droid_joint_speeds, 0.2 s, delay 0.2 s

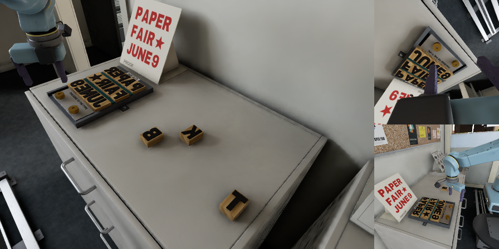R joints -85 58 -77 106 37 84 87, 439 315 128, 1 0 -100, -83 55 0, 72. Torso joints 411. Base. Camera 305 -266 434, 53 52 -67, 71 -70 2

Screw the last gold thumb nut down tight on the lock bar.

[0.09, -0.30, 0.08, 0.16, -0.18, -0.28, -0.67, 0.00, 0.000, 0.000, 0.000, 0.00]
